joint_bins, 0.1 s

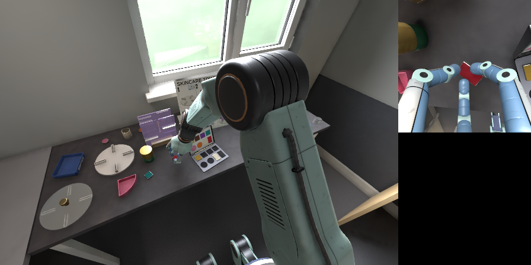R joints -2 25 106 33 28 109, 510 90 58, 22 28 -94, -67 -66 -35, 20, tips 0 -16 146, 17 9 146, -17 8 146. Torso joints 167. Base. Camera 54 177 669, 64 -29 -71, -41 -91 0

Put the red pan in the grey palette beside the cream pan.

137 123 135 131 127 120 31 128 128 128 128 128 128 128 128 128 128 128 128 128
